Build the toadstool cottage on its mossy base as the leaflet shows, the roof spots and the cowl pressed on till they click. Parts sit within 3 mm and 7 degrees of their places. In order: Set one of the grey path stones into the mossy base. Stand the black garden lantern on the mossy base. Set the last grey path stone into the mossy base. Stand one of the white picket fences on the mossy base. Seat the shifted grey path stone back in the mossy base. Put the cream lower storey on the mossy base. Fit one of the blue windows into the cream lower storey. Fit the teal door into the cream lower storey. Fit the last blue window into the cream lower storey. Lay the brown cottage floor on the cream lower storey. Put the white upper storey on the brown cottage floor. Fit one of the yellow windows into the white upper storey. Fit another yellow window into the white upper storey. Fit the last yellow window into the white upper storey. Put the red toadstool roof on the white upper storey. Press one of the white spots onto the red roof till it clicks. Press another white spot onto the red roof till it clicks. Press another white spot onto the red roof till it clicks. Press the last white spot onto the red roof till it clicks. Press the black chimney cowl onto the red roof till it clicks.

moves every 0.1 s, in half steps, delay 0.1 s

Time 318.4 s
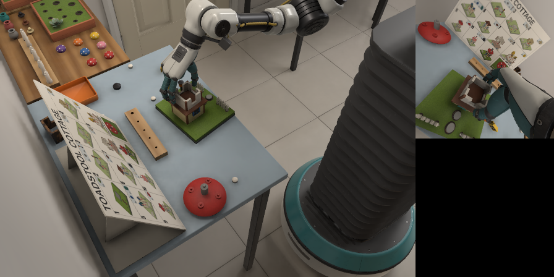C554 R478697438500600500427500431073t515502624i523591625m506591625r490541563l478540556e570664477

R502454499r500500502
R502462499l501500502
Rr500499501
hold
Rl500499501
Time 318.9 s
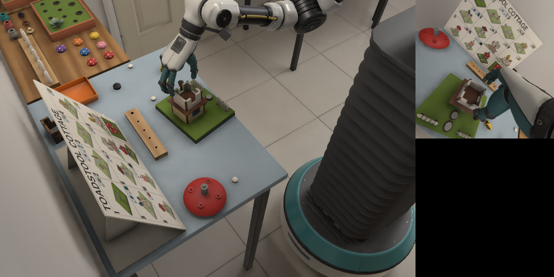C554 R478690437500600500427500431073t515502624i523591625m506591625r490540566l479540559e568662477

hold
R499494508500504500500t500510500i500490500m500490500
R489490530500512500500t500513500i500488500m500488500
R477494553500522500500t500512500i500488500m500488500
R469512572500530500500t500511500i500488500m500488500
R466536581500534500500t500510500i500488500m500488500
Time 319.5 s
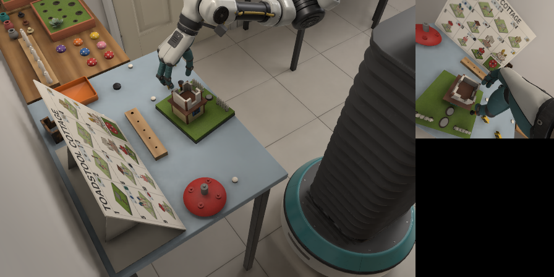C554 R475690444501600500421500439048t515515624i523578625m506578625r490540566l479539560e567661480

R466554581500536500500t500509500i500493500m500490500
R466564575501534502500t500508500i500495500m500495500
R471564566501530502500t500503500i500497500m500497500
R476562556501524502500t500499500i500499500m500499500
R485552538501516502500t500508498i500495499m500495499r500500499l500501499
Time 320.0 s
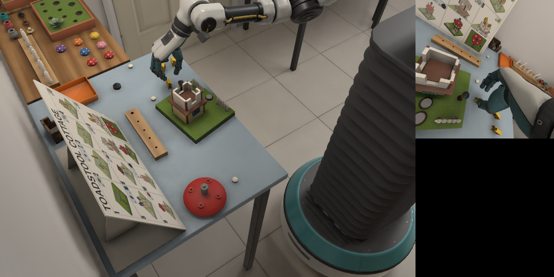C554 R466704462501600500407501462025t515526624i523566625m506566625r490540566l479539560e567660485

R491540523501510502500t500503499i500498499m500499499r499500500
R498520510t501510498i500495499m500496499r500500498l501500498
Rt500497501i500502501m500503501r500500501l501500500
hold
Rm500503501r500500501l500500501
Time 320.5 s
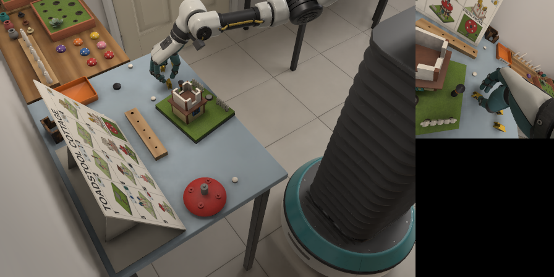C554 R464711467500600500405500468018t516531624i524564625m506564625r490540565l479539559e567659484

hold
R502508499
R502524499498502501500
R503532497
R504530499
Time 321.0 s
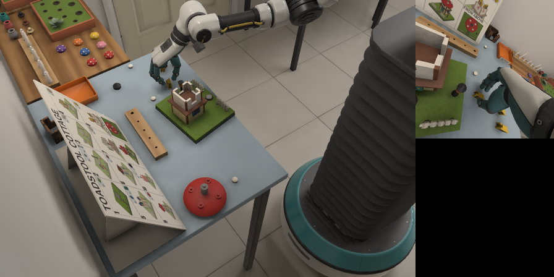C554 R464714467500600500405500469023t515528624i523565626m506566626r490540566l479539559e567660483

R503518497
hold
hold
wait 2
Rt500504500i500496500m500496500
R503496500503500500500t500505500i500494500m500495500
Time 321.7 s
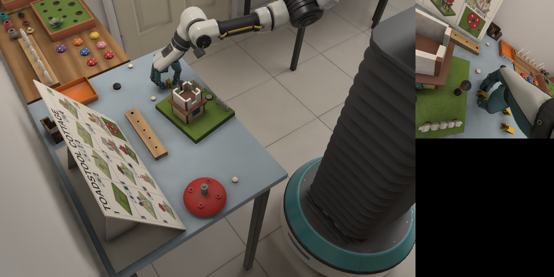C554 R464718467500600499405500469023t515528624i523565626m506566626r490540566l479539559e567660481

Rt500505500i500494500m500494500
Rt500504500i500494500m500494500
Rt500504500i500494500m500494500
Rt499500500i500498500m500499500
Rt501509497i499496498m500497498r500500499l500500499
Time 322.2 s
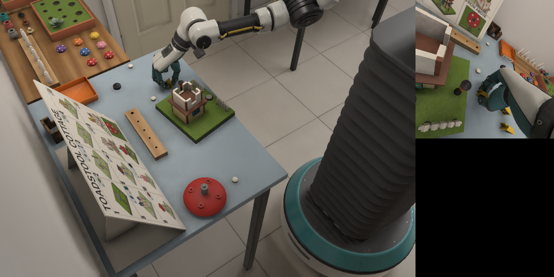C554 R464718467500600501405500469011t515532625i524558626m506558626r490540566l479539559e567660481

Rt502518493i498492496m500493495r500500497l500500497
Rt503524491i498489495m499490494l501500497
Rt502522492m499490495r500500497
Rr500500497l501501498
Rl500500498
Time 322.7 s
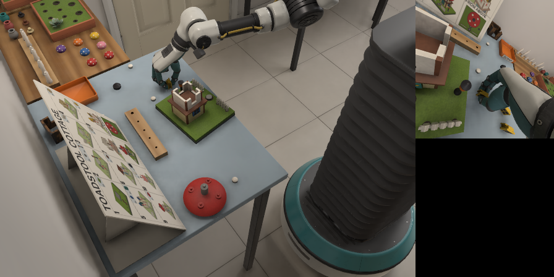C554 R464718467500600501405500469008t515535624i524557625m506558625r490540563l479539556e567660481

Rr500500497l500500498
Rl500500498
Rr500501497l500501498
R503492500
R503486500499500498500
R503466500r500501498l500501498
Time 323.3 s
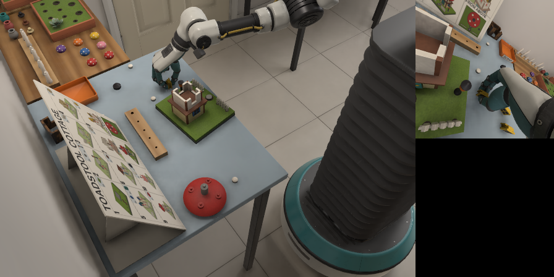C554 R464718467500600501405500469008t515535624i524557625m506558625r490540558l479540553e567660481

R502438499
R509410492498496501500
R519398482500492500500r499502499
R533402462500484500500
R549416441500476500500
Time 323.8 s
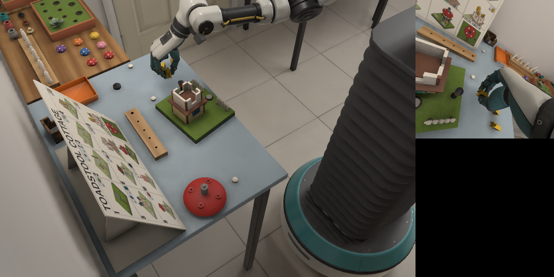C554 R465703465500600500406500467008t515535624i524557625m506558625r490542556l478541551e567659486

R562432425500468500500
R568440420500466500500
R566446419499466498500
R564452423499466498500
R551472437499472498500
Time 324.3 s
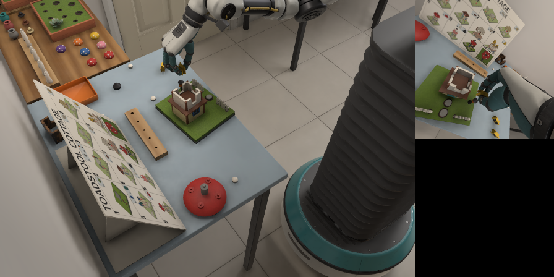C554 R479687449500600500416500445008t515535624i524557625m506558625r490543556l478541551e571662489

R537502456499482498500
R521522475499490498500
R509526490
R503518497
hold
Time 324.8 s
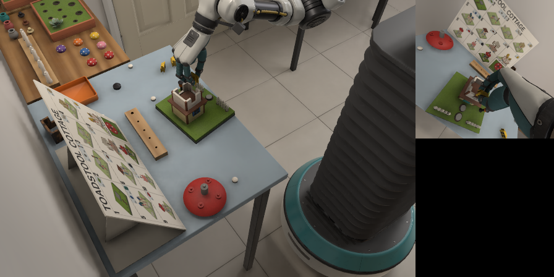C554 R487687439500600500425500434008t515535624i524557625m506558625r490543556l478541551e574665485

R503502500
hold
hold
R502496499
R502496499501500502500
R500498497
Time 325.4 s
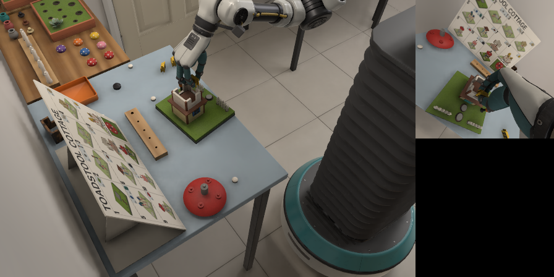C554 R487689440500600500425500434008t515535624i524557625m506558625r490543556l478541551e574665485

R500502497
R502506499
R504508499
R504510499
R503510497
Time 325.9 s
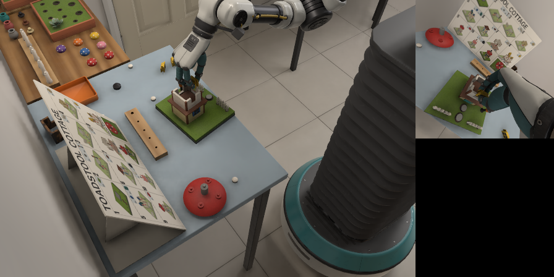C554 R486691440500600500425500434008t515535624i524557625m506558625r490543556l478541551e575666484

R502510499t503522491i497488495m500490496
R502508499
R503508500
R503508500
R503510500
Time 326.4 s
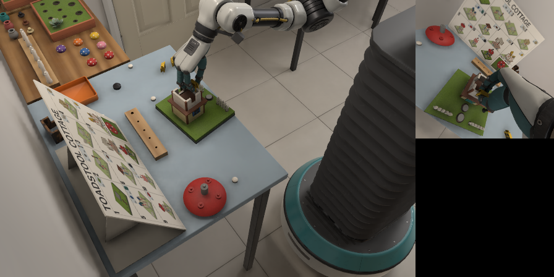C554 R486694439500600500425500434008t515535624i523557625m506558625r490543556l478541551e575666484

R502510499
R502510499
R502508499
R503508500
R503506500
